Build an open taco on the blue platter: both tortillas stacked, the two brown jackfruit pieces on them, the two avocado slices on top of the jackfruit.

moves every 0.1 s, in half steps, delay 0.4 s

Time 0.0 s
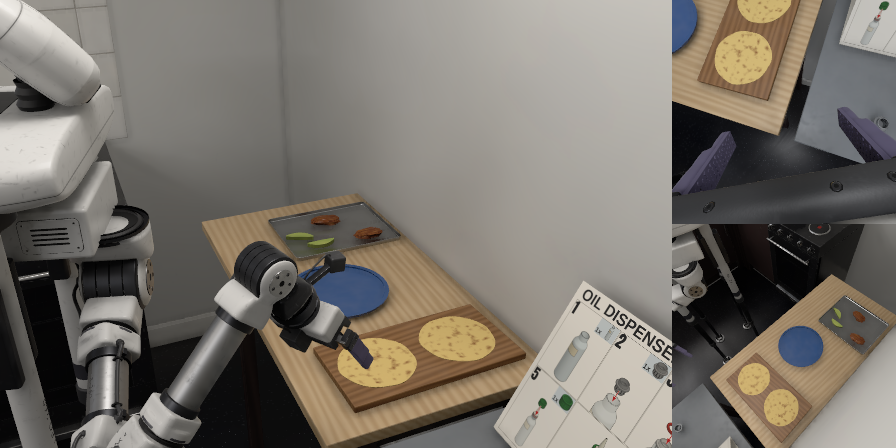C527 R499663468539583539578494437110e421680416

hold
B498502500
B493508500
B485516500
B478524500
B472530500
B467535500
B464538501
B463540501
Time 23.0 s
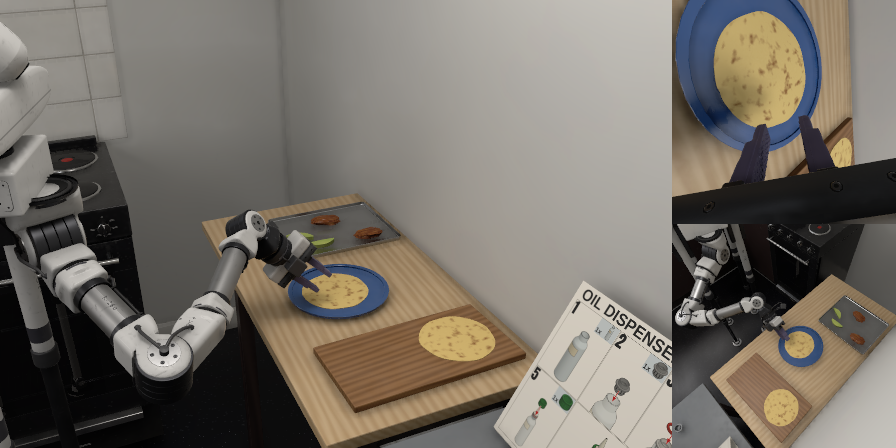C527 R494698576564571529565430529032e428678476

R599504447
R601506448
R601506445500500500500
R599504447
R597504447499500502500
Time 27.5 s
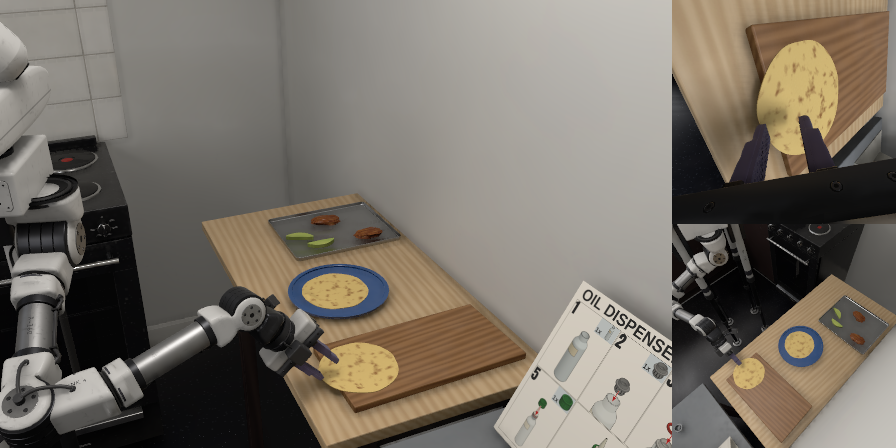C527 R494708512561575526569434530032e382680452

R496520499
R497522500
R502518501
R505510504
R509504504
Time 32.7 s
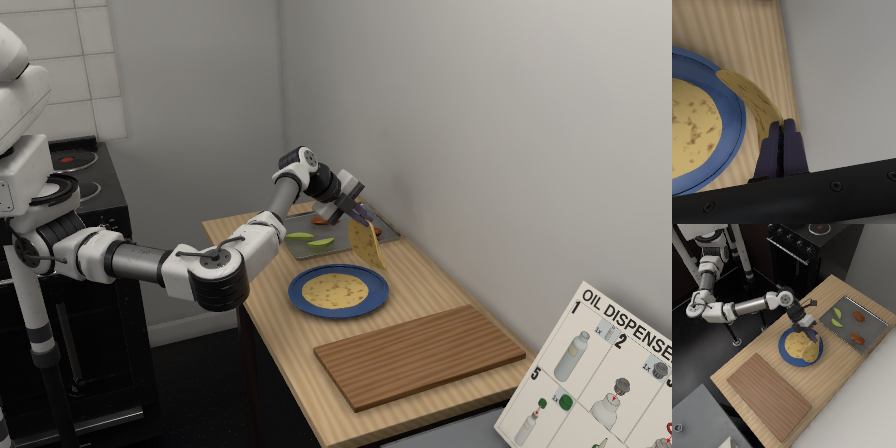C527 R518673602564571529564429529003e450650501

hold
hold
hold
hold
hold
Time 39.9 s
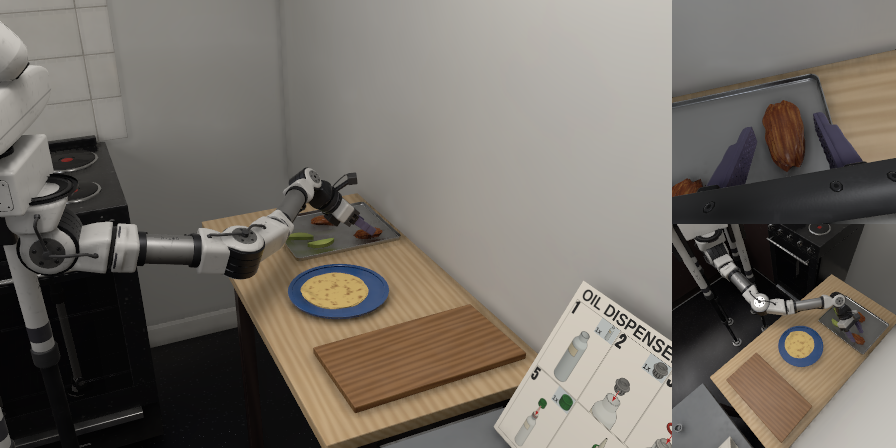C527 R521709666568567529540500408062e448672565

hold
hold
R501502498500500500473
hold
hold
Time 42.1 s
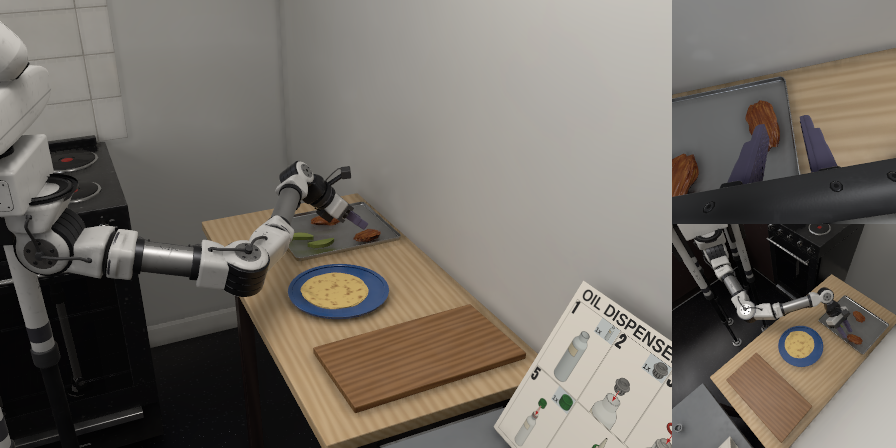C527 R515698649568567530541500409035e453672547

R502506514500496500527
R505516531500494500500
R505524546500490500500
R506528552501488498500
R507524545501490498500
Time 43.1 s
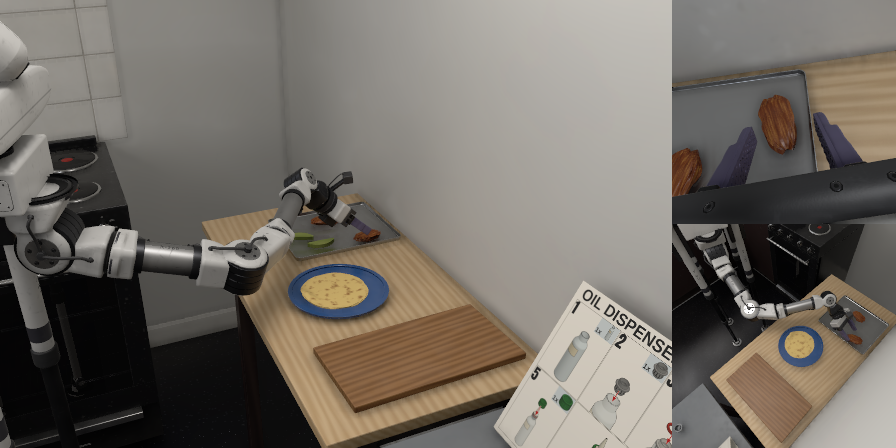C527 R516704659565567536548500413062e451673551

R510508510500496500500
R520516520500492500500
R523522522500490500500
R520524520500492500500
R512526514500494500500
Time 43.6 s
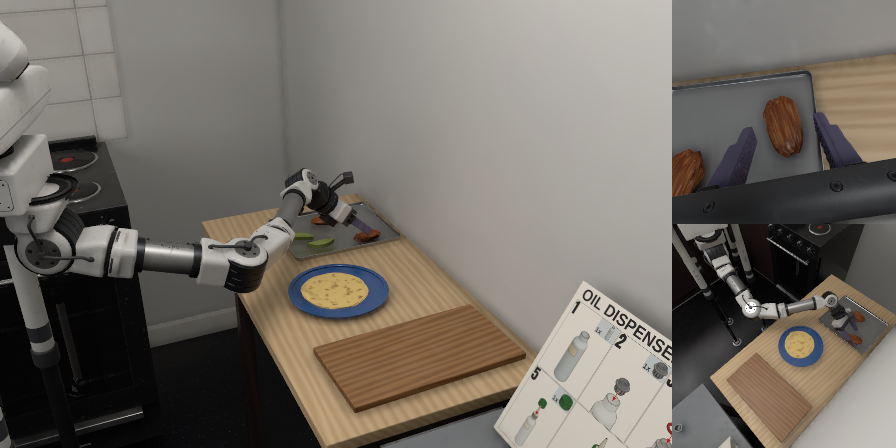C527 R517705660564567537550500413062e451673553

R504526505
R500520500
R501514498
hold
R499502502
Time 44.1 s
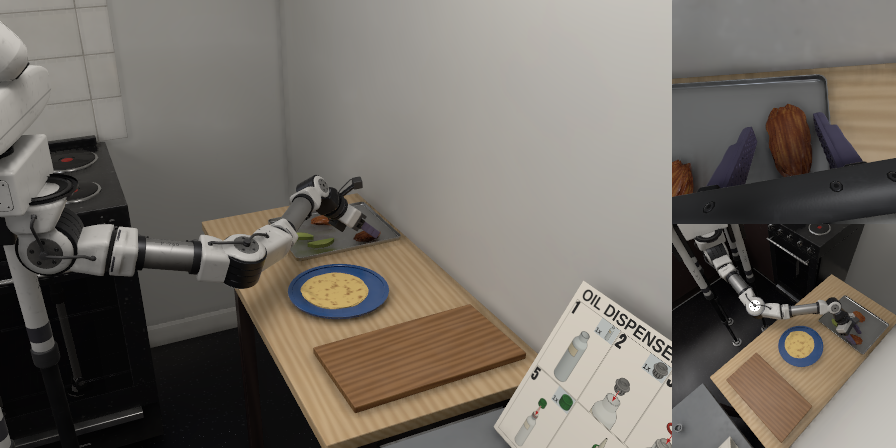C527 R522711665562567541555500417062e450674558

R499502502500500500472
hold
R500502500
hold
hold
hold
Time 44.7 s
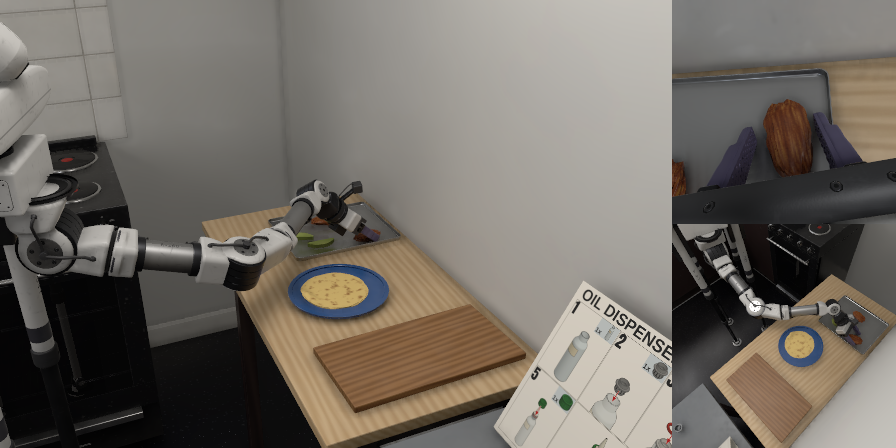C527 R521713665562567541556500417062e449675558

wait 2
R501480498
R499456494
R492432477500502500500
R482426454500504500500
R472446427500506500500
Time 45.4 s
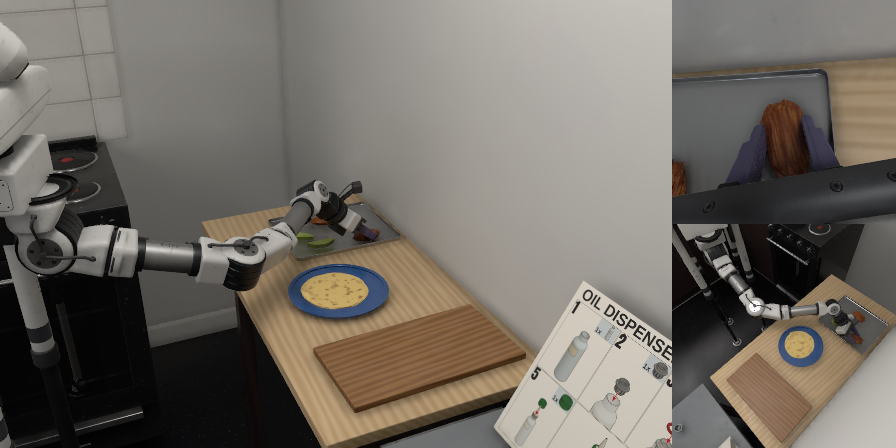C527 R521713665562567541556500417038e449675558

R462476407499506502500
R458496396499508502500
R458502396499508502500
R458504396499508502500
R456506395500508503500
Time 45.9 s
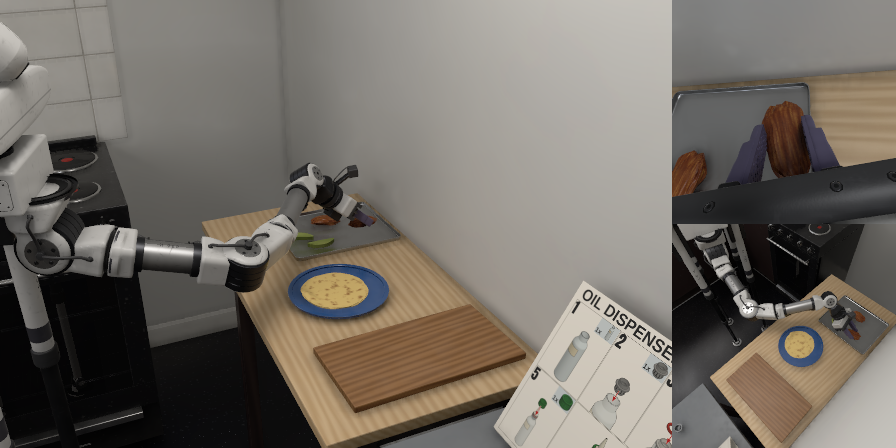C527 R518699656563567540554500416037e452671548

R457504393500508503500e476520405
R459504395499508502500e472514407
R461504399499508502500
R460504406499508502500
R469504425
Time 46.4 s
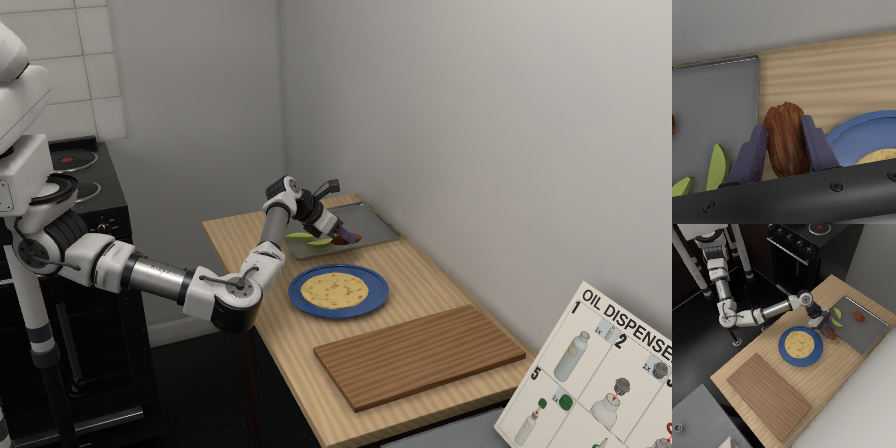C527 R507699629565567536548500412037e450678522

R478504449499504502500
R489502474
R496502492
hold
hold
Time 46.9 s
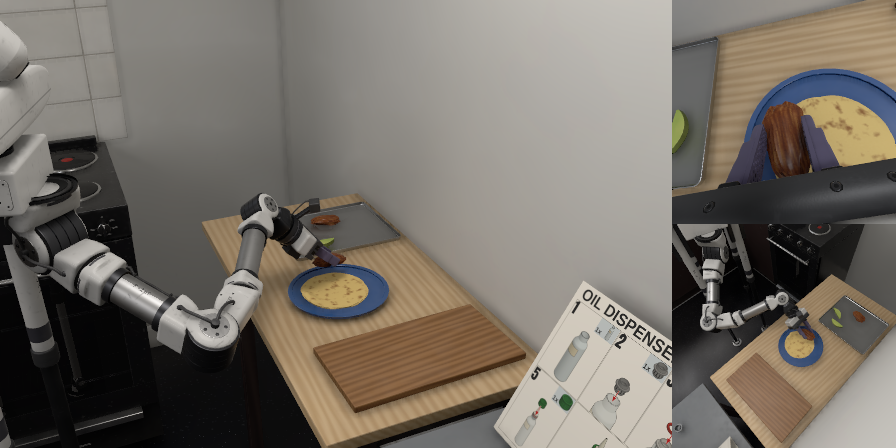C527 R497699605566568531542500409037e442682500

R509502482
R517504460
R525508444
R527512440
R521520451
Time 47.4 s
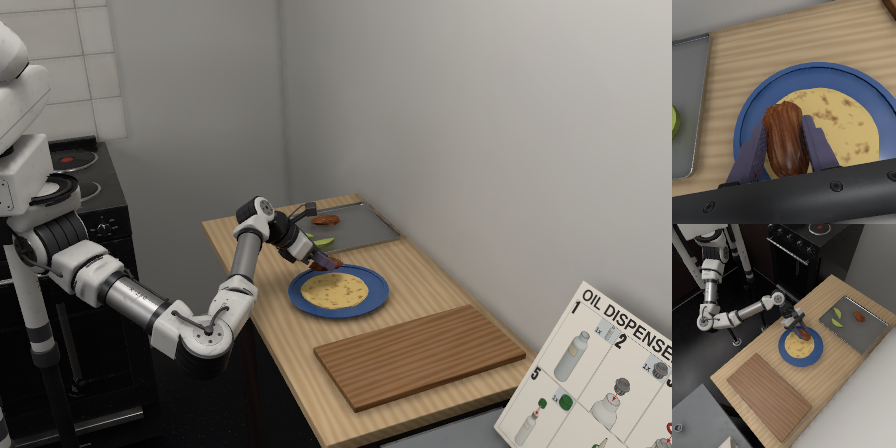C527 R495700601566569530541500409037e440683498

R513528470
R507536488
R502538497
R500528500
R500516500500500500515
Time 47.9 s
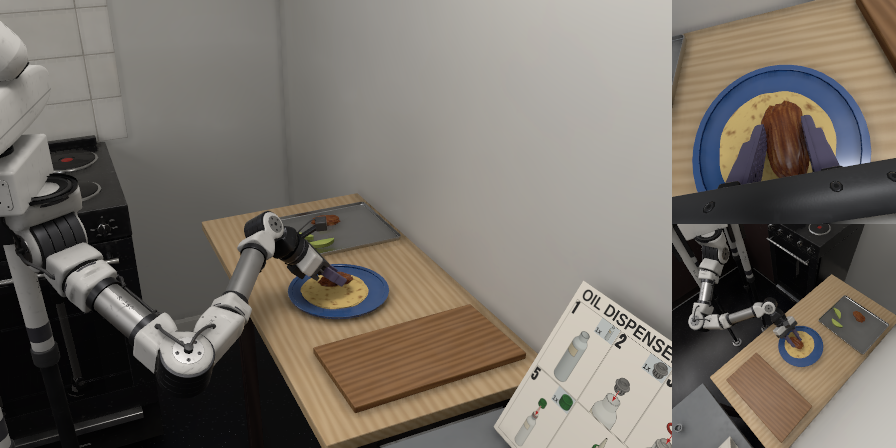C527 R501704588566569530541500409037e434685488

R500506500
hold
hold
hold
hold
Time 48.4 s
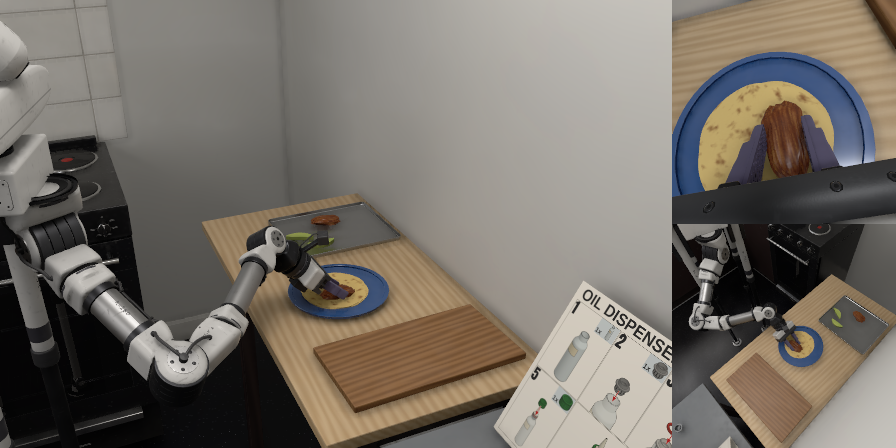C527 R502711587566569530541500409037e431688487

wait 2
R500480500
R500458503500500500510
R496442515
R495440534500502500500
R492460564500506500500e551470558
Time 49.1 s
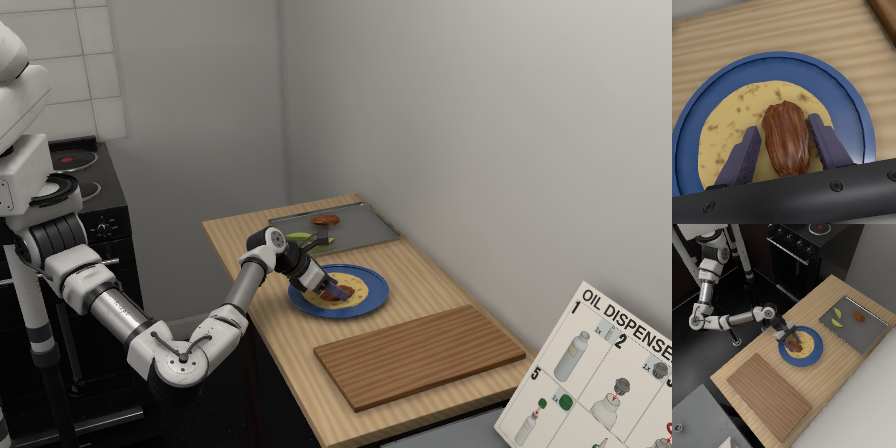C527 R502710587566569530541500409052e431689487

R488486590500510500500
R484502605498512499500
R484504608498510499500
R484504608501510498500
R483504607501510498500e530486610
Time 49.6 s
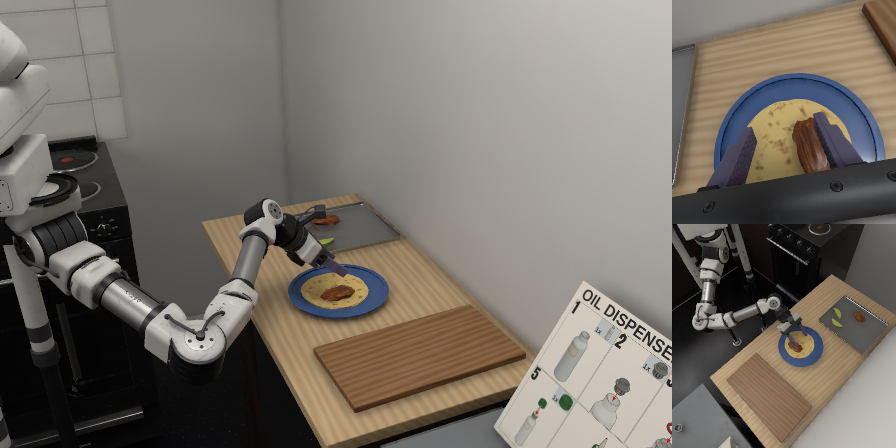C527 R500698597567568528539500408062e438682493

R483504607501510498500e532460608
R483504607500510497500e530436607
R483504607501510498500e520436610
R483504607500510500500e508438616
R486504606500510500500e495456621
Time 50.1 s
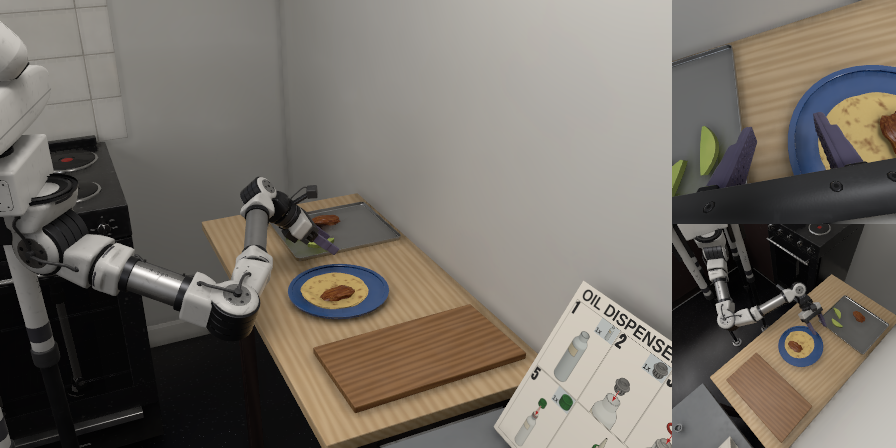C527 R496699625570568522530500404062e450680522

R483504607501508498500e483472617
R481510606500506500500e474470615
R481512606500506500500e464474615
R481516603e456488609
R481520596501502498500
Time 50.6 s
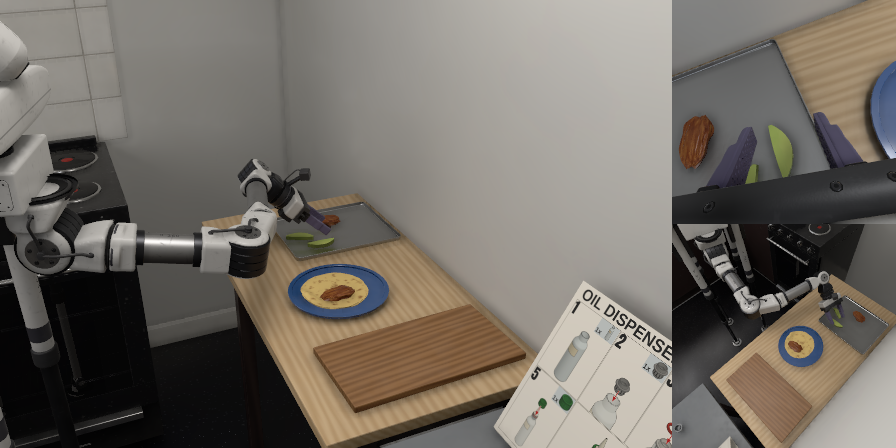C527 R492700654573567515520500402062e453665552

R487518575
R490514550
R495508524
hold
hold
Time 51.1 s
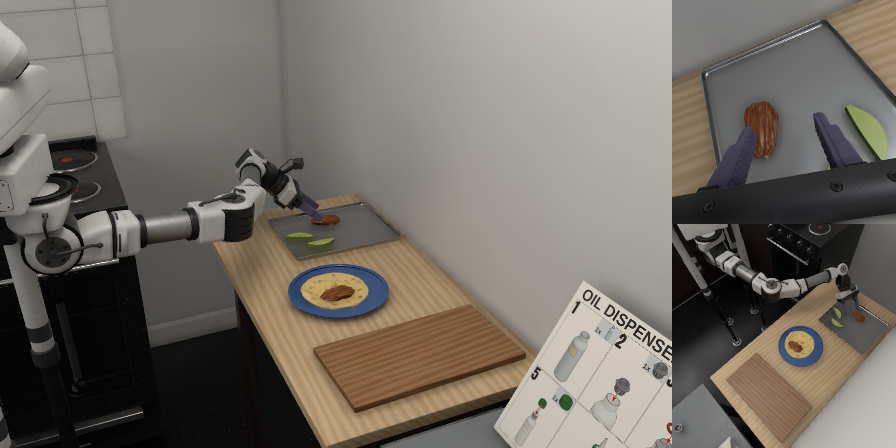C527 R487703680574567512516500401062e443660581

R514508505500494500500
R527516510500490500500
R535524513500488500500
R533526512500488500500
R523526510
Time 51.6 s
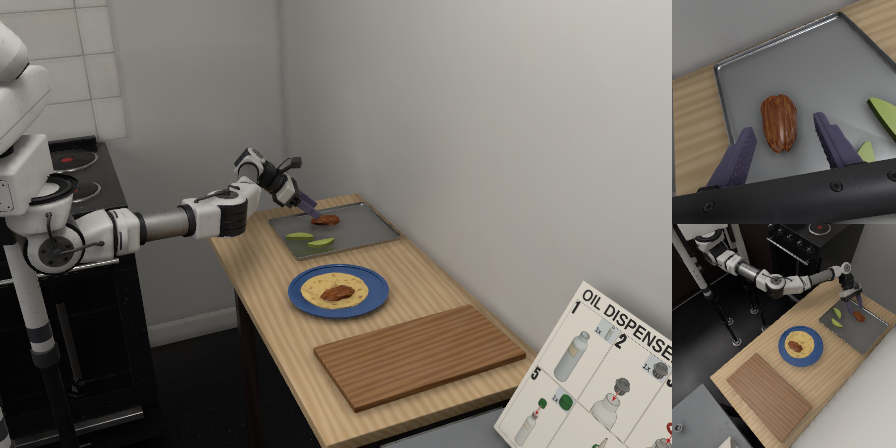C527 R486705685574567513516500401062e439661588

R512526504500496500500
R503520502
R500514500
hold
hold
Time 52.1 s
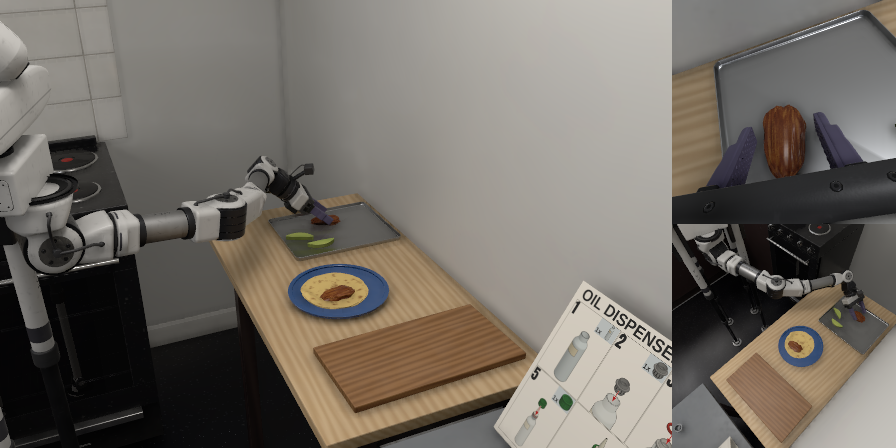C527 R494711688572567518525500403062e438663588

hold
R501504498499500502474
hold
hold
hold
hold
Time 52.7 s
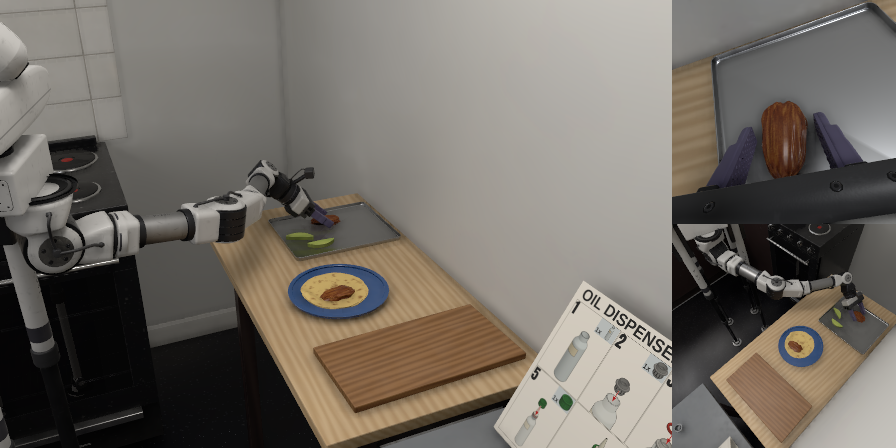C527 R494713688572566519525501403062e438664588

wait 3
R500482500
R500460497
R499434482500498500500
R495428459500496500500
R494446431500494500500
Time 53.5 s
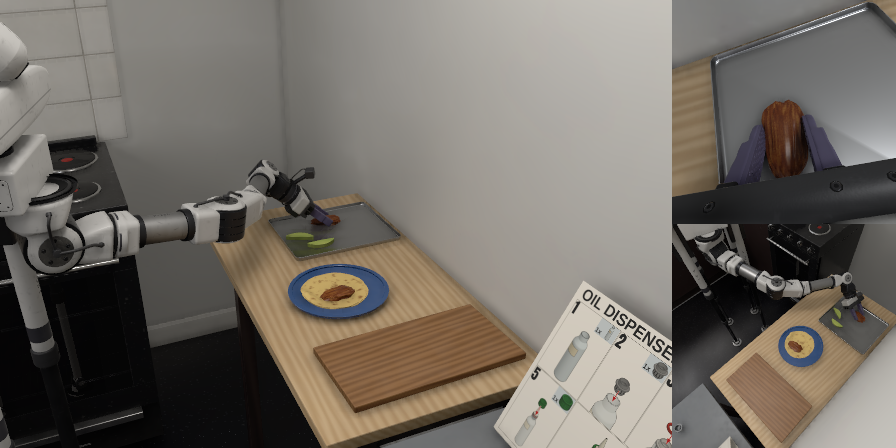C527 R494713688572567519525501403040e438664588

R492474410499494502500
R492492397499492502500
R490500396499492502500
R489504394499492502500
R488504396500492503500
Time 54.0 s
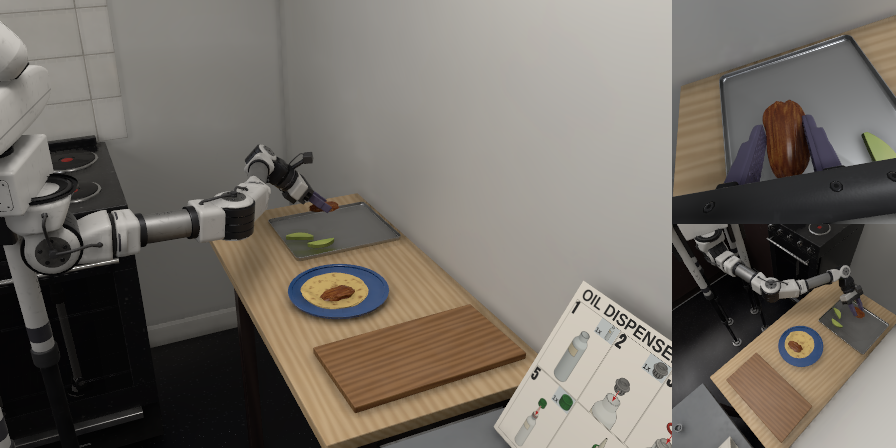C527 R493699680571567521528500404039e445658578

R489504394500492503500
R489504394499492502500
R488504396499492502500
R489504397499492502500
R490504400499492502500e484498394
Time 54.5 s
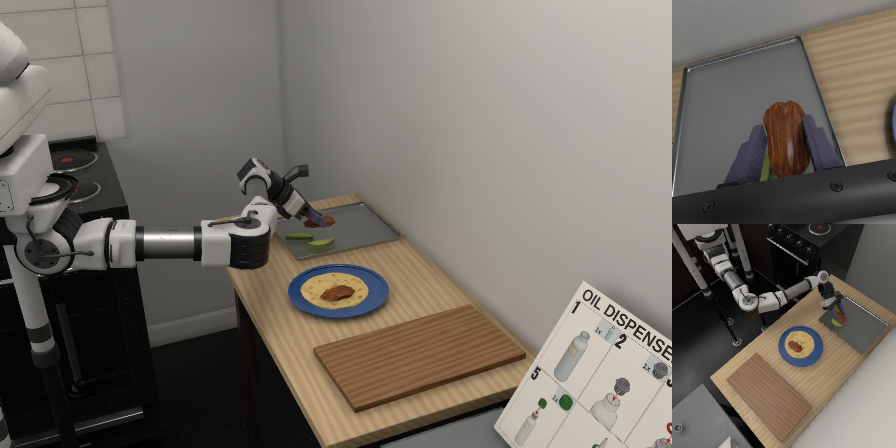C527 R490698653569567526535500406039e455660548

R489502407499492502500e480494400
R491502428e481494418
R494502451500496503500e483498445
R498502476e490502473
R500500490500500500500
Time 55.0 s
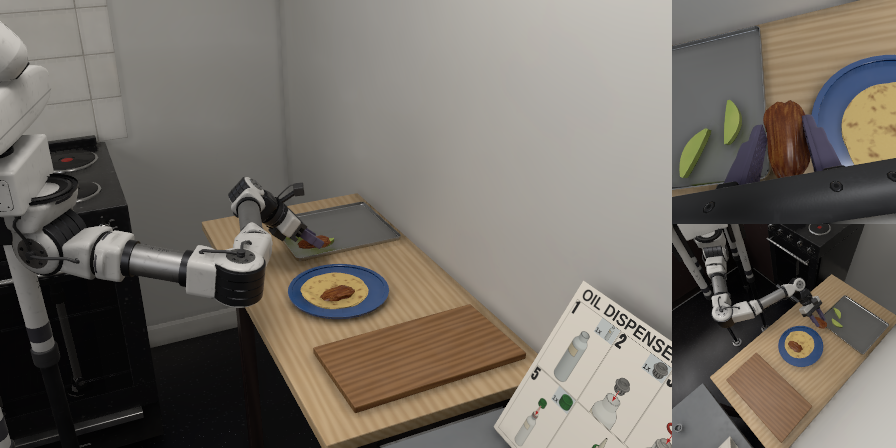C527 R487699626567568531542500409039e454661518

hold
hold
R512502484
R525504466
R535506449
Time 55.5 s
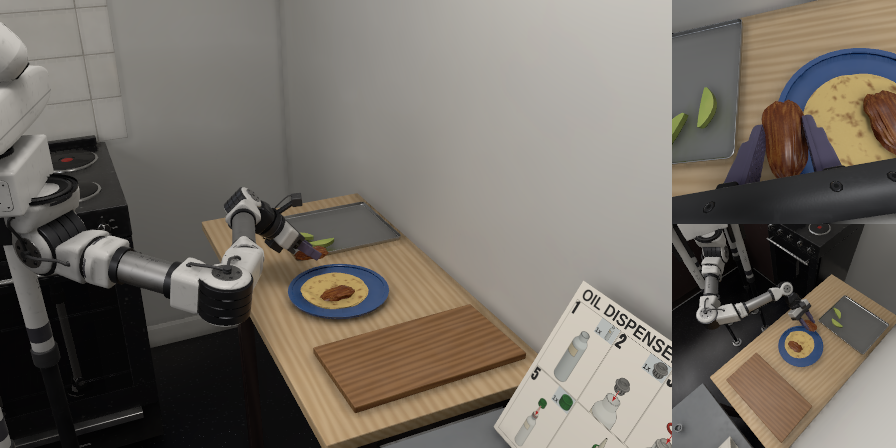C527 R486700615565569533545500411039e450661506

R539510441
R531520451
R521528468
R511534486
R504536495
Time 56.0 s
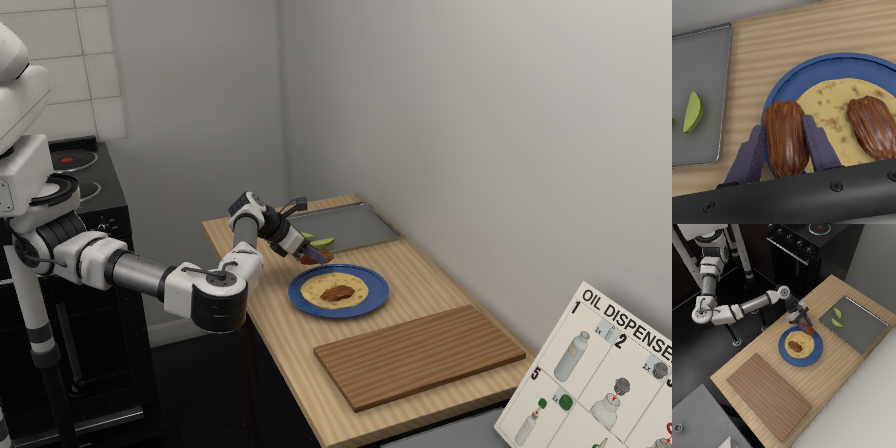C527 R490701609565569533545500410039e448661500

R500530500
R500518500500500500514e498506499
Re502494501
R497502500
R499500502
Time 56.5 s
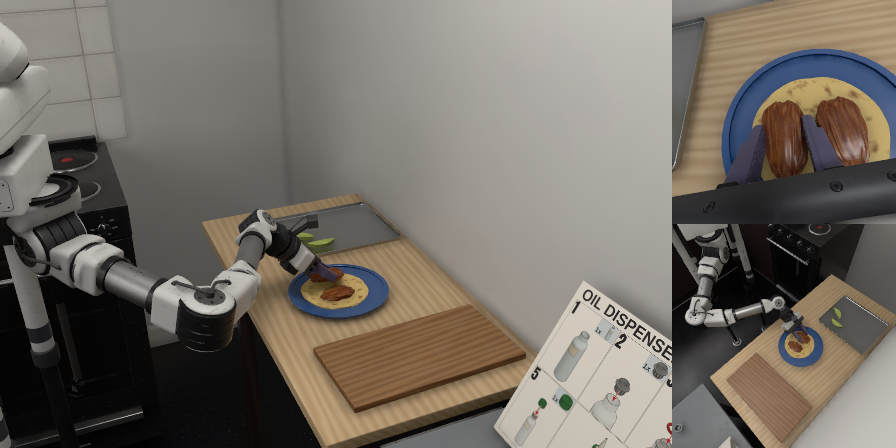C527 R495708601565569533545500411039e444665493

hold
hold
hold
hold
R500480500
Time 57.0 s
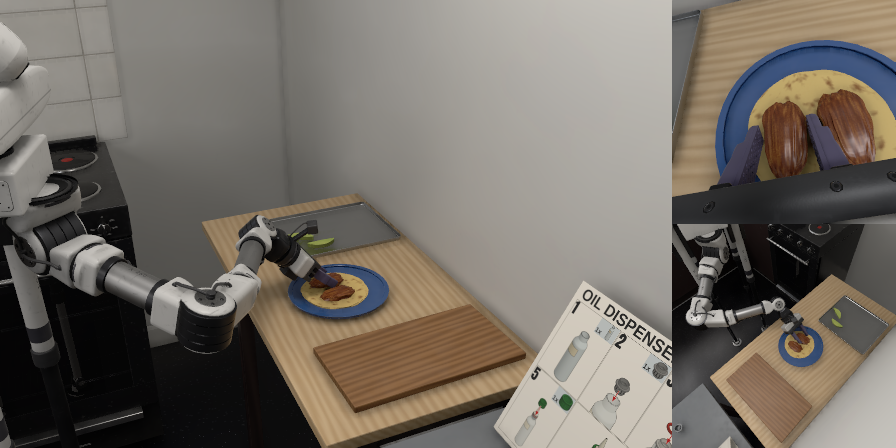C527 R495710601565569533545500410053e444665493

R499458502500500500485
R499442512
R497442528500502500500
R493464560500506500500
R489492589500508500500
R484508605499508502500e540500614
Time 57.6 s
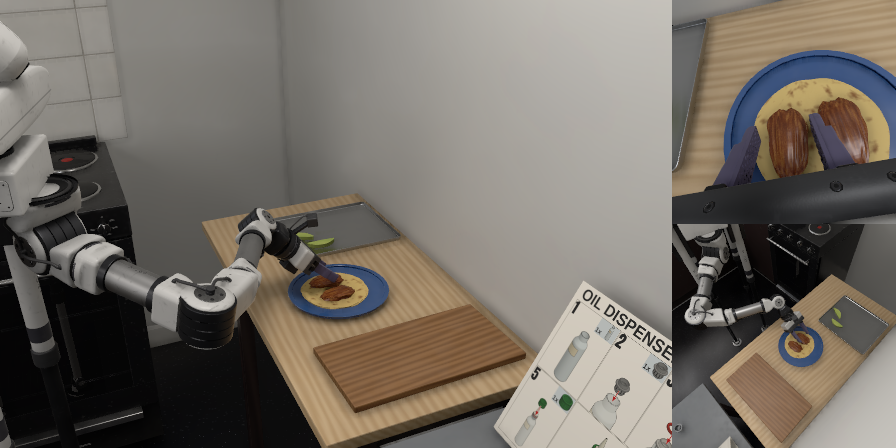C527 R495705601565569533545500411053e444663493

R483510607499508502500e532498614
R480512604498506499500
R476516602500504500500
R473520597500504500500
R472520589
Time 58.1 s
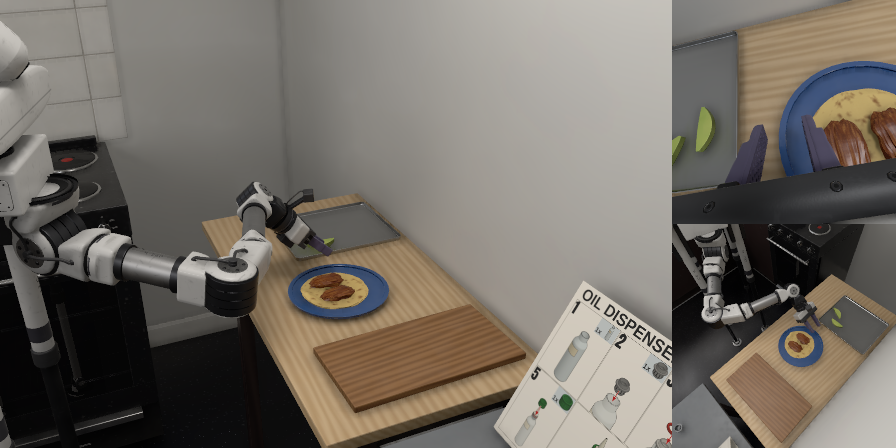C527 R493699621566569529540500408038e452660511

R476516569
R483512547
R492506524
hold
hold
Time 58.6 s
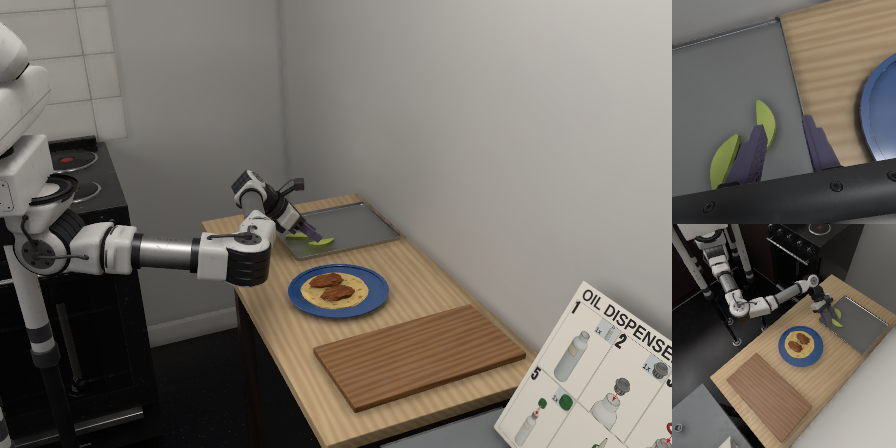C527 R486704647567569526536500407038e455662540

hold
R512508504
R524518511
R532524514
R530524513501502498500
R520524507
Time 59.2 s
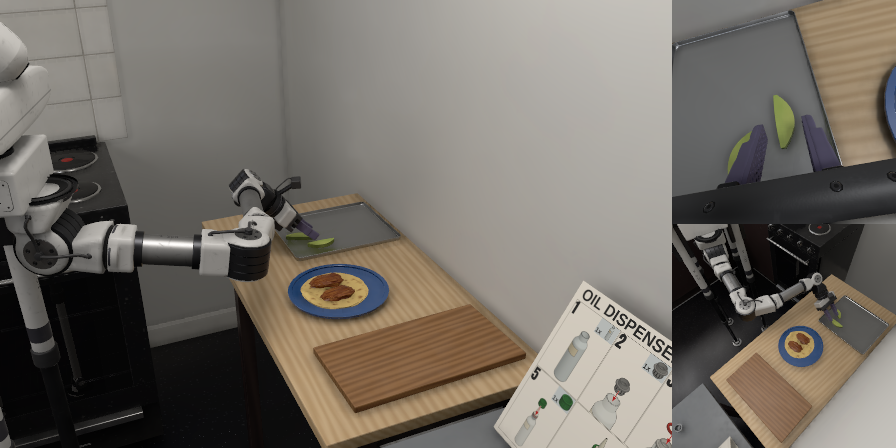C527 R485705651567569526536500407038e454663546

R509524504500500500500
R504520501
R500512500
R500506500
hold
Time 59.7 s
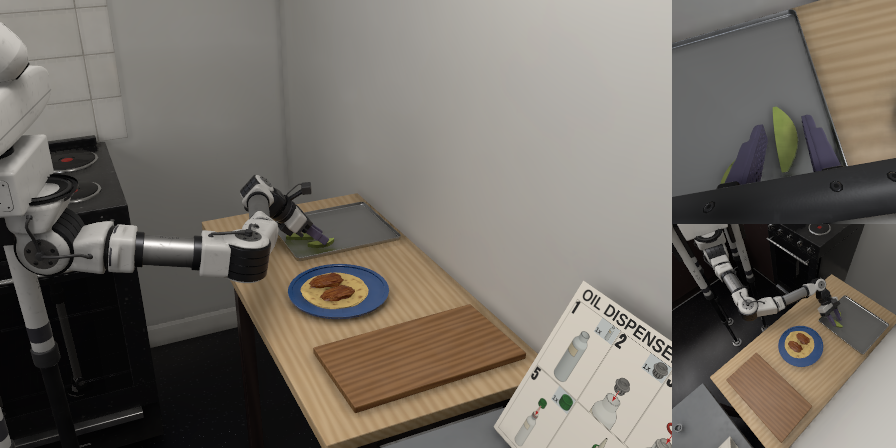C527 R491710654568569526536500407038e454666549

hold
R500500500500500500479
hold
hold
hold
hold
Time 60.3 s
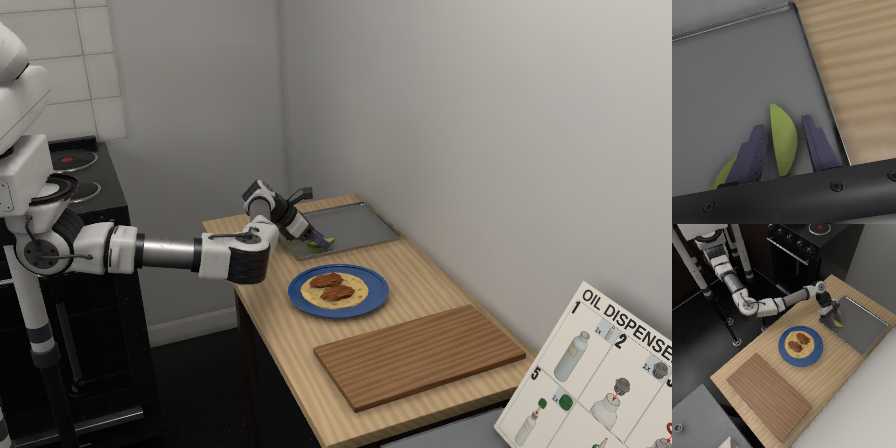C527 R492713654568569526536500407038e453667549

R500502500
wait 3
R500482500
R501460496
R500436483e509464482
R500428463e511458458
R501444436500498500500
